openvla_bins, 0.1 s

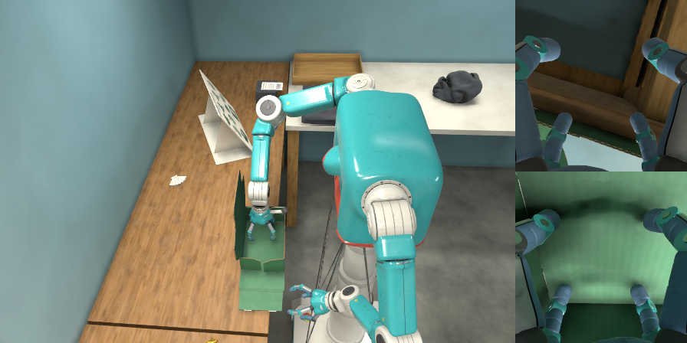R 19 226 1635, 7 74 67, -74 49 -46, 90, tips 0 -51 123, 52 0 123, 0 52 123, -52 0 123. L 140 459 1479, -76 24 60, 36 93 8, 90, tips 0 52 123, 51 0 123, 0 -51 123, -51 0 123. Base. Camera 2102, -4 -74 -67

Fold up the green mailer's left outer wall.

128 128 128 128 128 128 190 128 128 128 128 128 128 128 128 128 128 128 128 128 128 128 128 128 128 181 128 128 128 128 128 128 128 128 128 128 128 128 128 128 128
